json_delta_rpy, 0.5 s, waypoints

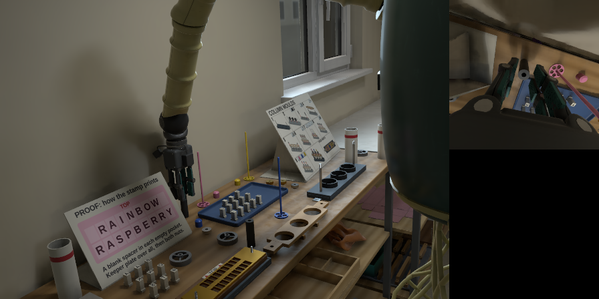R 799 -256 86, 0 0 -100, -22 -98 0, 33. Camera 140 784 558, 42 -87 -27, -91 -41 -8

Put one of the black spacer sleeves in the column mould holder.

{"arm": {"position": {"x": 0.3, "y": -0.2, "z": -13.3}, "rotation": {"roll": 0.0, "pitch": -0.2, "yaw": 0.0}, "grip": 0.08}}
